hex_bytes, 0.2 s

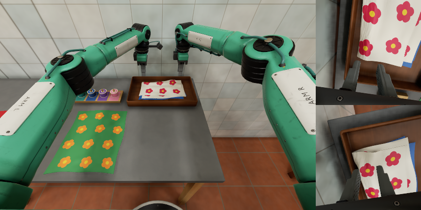R 126 411 665, 1 100 0, 0 0 -100, 30. L -81 416 663, -1 100 0, 1 0 -100, 30. Base. Head 0 46. Camera 516, 0 72 69, 100 0 0

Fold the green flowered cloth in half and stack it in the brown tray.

7FF80F7F0800800800B9780680C7F0800800800B97800800800800800
